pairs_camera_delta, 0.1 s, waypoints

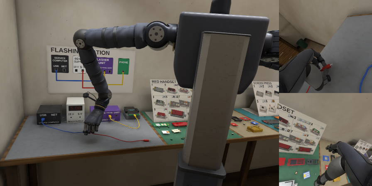R 479 -69 1232, -9 96 27, 18 -25 95, 96, tips 15 -12 123, 21 106 124, 4 106 125, -13 107 122, -28 104 102. L -265 213 1021, -21 93 29, 23 -25 94, 1, tips 18 -34 106, 19 -56 108, 7 -45 63, -10 -43 56, -22 -41 51. Base. Camera 1341, 8 -96 -27

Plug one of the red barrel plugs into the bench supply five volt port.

R: position x=+0 y=+0 z=+0 rotation rx=+0.1 ry=+0.9 rz=+0.1 | L: position x=-12 y=-7 z=+13 rotation rx=-0.6 ry=+8.8 rz=+3.0 grip=-1 thumb thumb_x=+2 thumb_y=-17 thumb_z=-10 index index_x=+4 index_y=+17 index_z=-11 middle middle_x=+0 middle_y=+0 middle_z=+0 ring ring_x=+0 ring_y=+0 ring_z=+0 little little_x=+1 little_y=+0 little_z=+1 | base forward=+0 left=+0 turn_left=+0.0
